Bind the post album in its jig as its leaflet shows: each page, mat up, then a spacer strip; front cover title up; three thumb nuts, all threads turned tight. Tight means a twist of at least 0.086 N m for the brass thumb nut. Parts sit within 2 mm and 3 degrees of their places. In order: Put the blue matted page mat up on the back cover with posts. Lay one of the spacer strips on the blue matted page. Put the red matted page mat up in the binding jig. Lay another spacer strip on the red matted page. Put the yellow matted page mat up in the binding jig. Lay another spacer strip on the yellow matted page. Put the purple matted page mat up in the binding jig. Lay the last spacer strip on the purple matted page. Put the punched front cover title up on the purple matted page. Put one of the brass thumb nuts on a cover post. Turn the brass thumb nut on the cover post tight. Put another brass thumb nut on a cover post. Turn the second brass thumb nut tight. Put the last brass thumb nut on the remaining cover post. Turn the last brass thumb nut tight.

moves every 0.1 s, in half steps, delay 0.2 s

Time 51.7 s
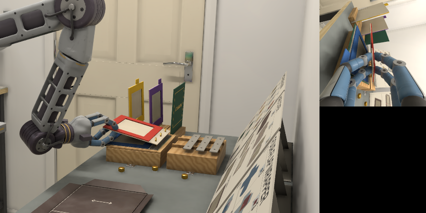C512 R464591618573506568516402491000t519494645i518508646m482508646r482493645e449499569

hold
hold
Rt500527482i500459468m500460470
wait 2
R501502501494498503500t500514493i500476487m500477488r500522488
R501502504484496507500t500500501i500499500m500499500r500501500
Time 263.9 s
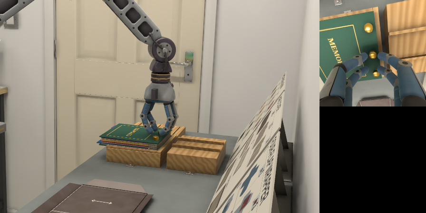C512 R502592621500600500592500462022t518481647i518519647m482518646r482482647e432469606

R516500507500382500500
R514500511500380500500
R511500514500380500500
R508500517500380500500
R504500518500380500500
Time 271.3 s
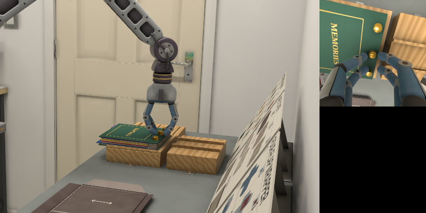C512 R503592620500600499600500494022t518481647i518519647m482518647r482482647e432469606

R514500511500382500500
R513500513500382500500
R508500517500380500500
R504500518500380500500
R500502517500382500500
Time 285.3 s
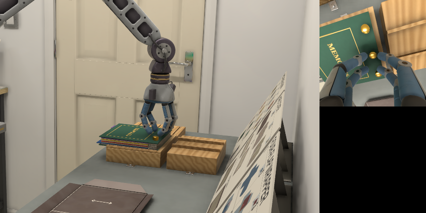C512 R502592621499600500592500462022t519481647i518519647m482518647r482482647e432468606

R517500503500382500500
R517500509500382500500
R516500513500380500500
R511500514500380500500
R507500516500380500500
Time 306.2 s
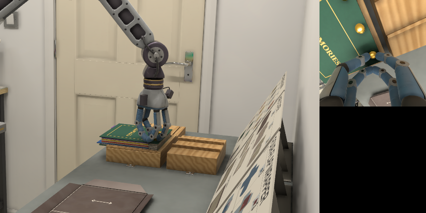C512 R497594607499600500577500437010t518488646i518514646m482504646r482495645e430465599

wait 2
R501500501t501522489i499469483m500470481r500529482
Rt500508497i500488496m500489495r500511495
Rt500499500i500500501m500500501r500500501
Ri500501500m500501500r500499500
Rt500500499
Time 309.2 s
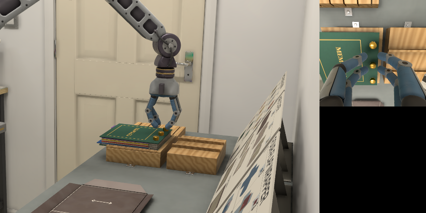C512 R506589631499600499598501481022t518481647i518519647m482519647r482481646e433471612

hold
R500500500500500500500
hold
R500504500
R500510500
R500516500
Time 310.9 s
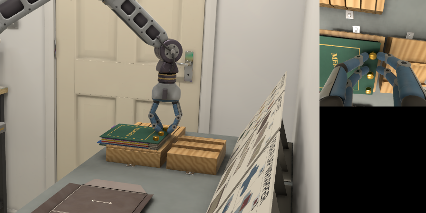C512 R507594635500600500599500488017t518484647i518517647m482516647r482483646e435475614

Rt500500499i500500499m500494499
Rm500494499r500505500
Rm500495500r500505500
Rm500496500r500505500
Rr500505500
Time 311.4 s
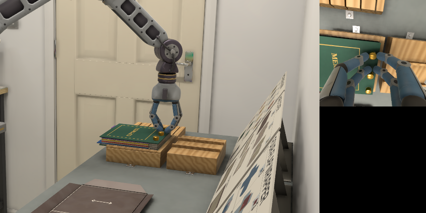C512 R507594635500600500599500488016t518484646i518517646m482507646r482490647e435475614

Rt500505498i500492497m500492496r500508496
Rt500517493i500476489m500477486r500523487
Rt500526486i500463479m500464474r500535475
Rt500528484i500461476m500462471r500537472
R500500500500504500500r500537472
R497500500500514500500
R497500500500522500500r500537473
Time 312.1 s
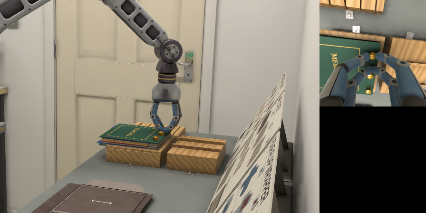C512 R507594635500600500599500488011t518487646i518514645m482504645r482494645e435475614

R497500500500522500500
R497500500500518500500
hold
hold
Rt501521489i500470483m500470480r500529481
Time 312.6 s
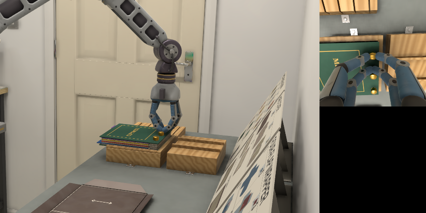C512 R507594635500600499596500473011t518487645i518514645m482504645r482494645e435475614

Rt500507497i500489496m500489495r500511495
Rt500499500i500500501m500500501r500500501
Ri500501500m500501500r500499500
hold
Rt500500499i500500499m500500499r500500499
Rt500498499i500502499m500502499r500498499
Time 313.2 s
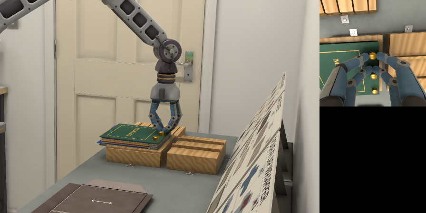C512 R507594635500600499596500472015t518485646i518516646m482506647r482492647e435475614

Rt500495500i500505500m500506500r500494500
Rt501493501i500506500m500510500r500490500
Rt501496501i500504501m500511501r500491501
Rt501499501i500501501
Rt500502501i500498501
Rm500502500
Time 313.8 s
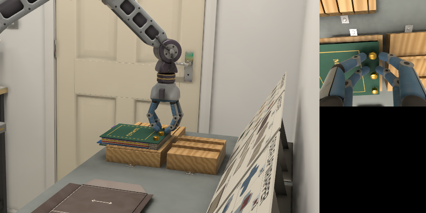C512 R507594635500600499596500472027t518479646i518521646m482514646r482484646e435475614

Rt500502500r500499500
hold
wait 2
R500490500
R500480497
R497476486
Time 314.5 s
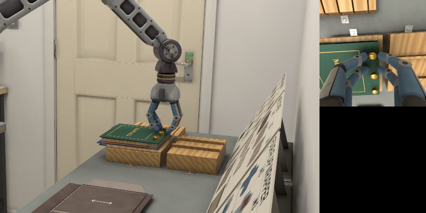C512 R507594635500600499596500472023t518481647i518519647m482519646r482481647e435475614

R493478473
R487486453500498500500
R485498439
R487502445500498500500
R490504462
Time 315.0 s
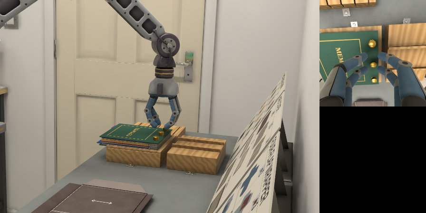C512 R505589627500600500596500472023t518481647i518519647m482519646r482481647e432470610

R496502482
hold
hold
hold
hold
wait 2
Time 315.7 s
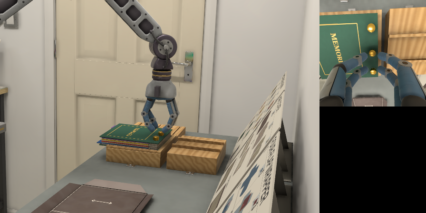C512 R503589620500600500596500473023t518481647i518519647m482519646r482481647e431468606

R499502499
hold
R500500500
hold
R500502500
R500506500
R500512500
R500516500
R500518500
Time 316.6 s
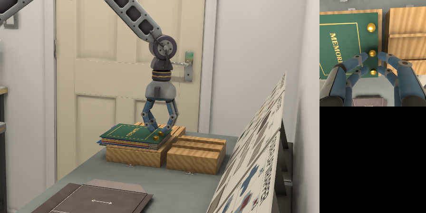C512 R503590620500600500596500473023t518481647i518519647m482519646r482481647e431468606

R500514500
R500510500
hold
hold
hold
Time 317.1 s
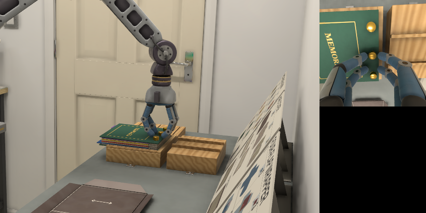C512 R503594620500600500596500473023t518481647i518519647m482519646r482481647e433470606

Rt500504500i500496500m500497500r500503500
Rt500505500i500494500m500495500r500505500
Rt500505500
Ri500494500m500495500r500505500
Rt500500499i500499500m500495500r500505500
Rm500495500r500505500
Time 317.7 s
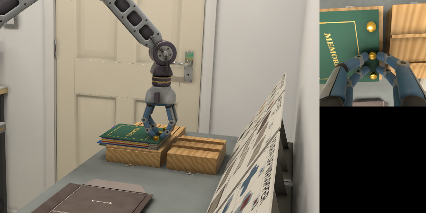C512 R503594620500600500596500473016t518484647i518516647m482516647r482484647e433470606

Rm500495500r500505500
Ri500499499m500495500r500505500
Rt500499500m500495500r500505500
Rt500501500i500496499m500499499r500501499
Rt500511496i500481492m500485492r500515492
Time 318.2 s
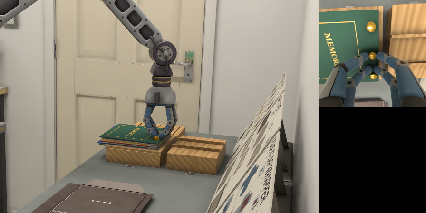C512 R503594620500600500596500473016t518484646i518516647m482509647r482491647e433470606

Rt500522490i500466482m500471481r500529481
R499500501t500529484i500459472m500463472r500537472
Ri500460473m500464473r500536473
R499498501501504501500i500460473
R499498501501514501500r500536474
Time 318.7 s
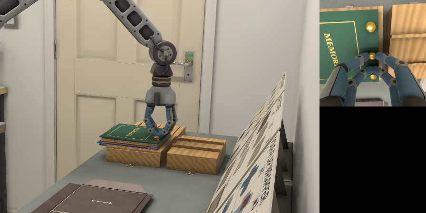C512 R503594620500600500596500473011t518486646i518513646m482505645r482495645e433470606

R497498500500520500500
R496498501500522500500
R497498503500518500500
hold
hold
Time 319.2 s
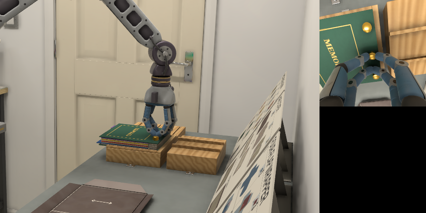C512 R502594621499600500591501459011t518486646i518513646m482505645r482495645e433470606

hold
R500498500500510500500
R497498500500520500500
R497498500500522500500
R499498501500520500500
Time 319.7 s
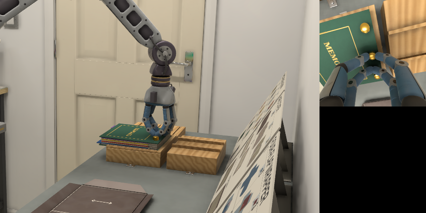C512 R502594621499600499588500453011t518486646i518513646m482505645r482495645e433470606

R499500501500512500500
hold
R500498500
hold
hold
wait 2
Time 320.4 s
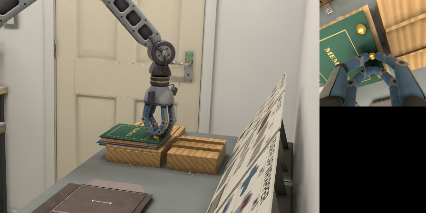C512 R501594621499600499583500444011t518486646i518513646m482505645r482495645e433470607

hold
hold
R499498501501514499500
R497498503501524499500
R499498501500516500500
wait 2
Rt501521489i499468482m500472482r500528482
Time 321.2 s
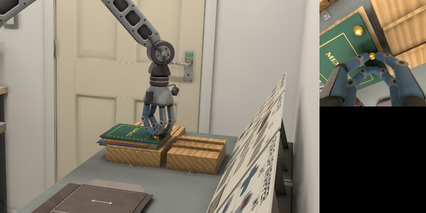C512 R501594621500600499576500435011t518486646i518513646m482505645r482495645e432469607

Rt500508497i500488495m500489495r500511495
Rt500499500i500500501m500500501r500500501
R500498500i500501500m500501500r500499500
hold
Rt500500499i500500499m500500499r500500499
Rt500498499i500502499m500502499r500498499
Rt500496499i500504499m500503499r500497499
Rt500496500
Rt500498501m500505501r500495501
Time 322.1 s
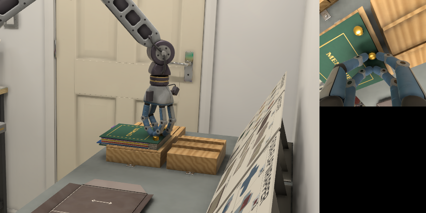C512 R501594621500600500576500435017t518483646i518515647m482507645r482492645e432469607

Rm500508502r500492502
Rt501501501i500500501m500508502r500492502
Rt501502500m500506501r500494501
Rm500504500
Rt500501500m500502500r500498500
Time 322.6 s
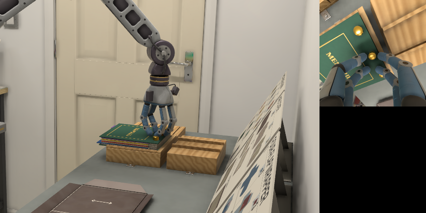C512 R501594621500600500576500435023t518480646i518519646m482514646r482486646e432469607

hold
hold
R500494500t500496500i500504499m500504500r500496500
R500486500501500499500r500496500
R500474500501500493500i500504500m500504500
R500462500503500486500
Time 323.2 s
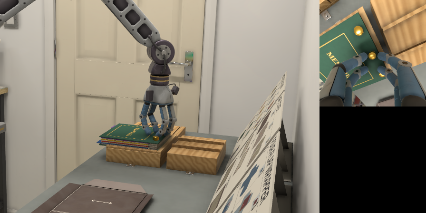C512 R501593621500600500576500435022t518481646i518519647m482519646r482481646e432469607

R500450500507500473500
R497440497510500462500
R487432496510500453500
R479430496510500448500
R469430494511500446500
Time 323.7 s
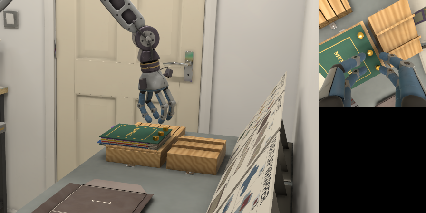C512 R501580621523597505575486435030t518477646i518523647m482523646r482477646e421458604

R463432491511500446500
R463436491511500449500
R467442493510500456500
R476458496507500467500
R486474497504500479500
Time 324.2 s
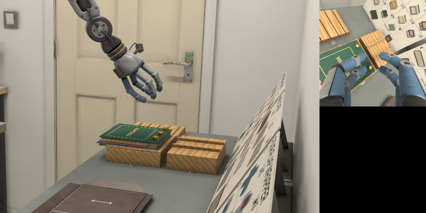C512 R493562620566574514561459432030t518477646i518523647m482523646r482477646e398441599

R494490500
hold
hold
R501500499
hold
R500500500
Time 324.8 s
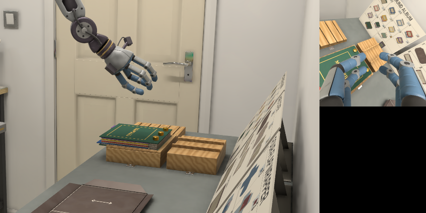C512 R491557619575565516555453431030t518477646i518523647m482523646r482477646e392438598

hold
hold
hold
hold
hold
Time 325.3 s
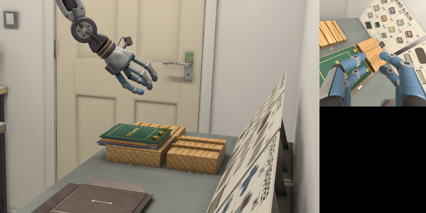C512 R491557619575565516555454431030t518477646i518523647m482523646r482477646e392438598

hold
hold
hold
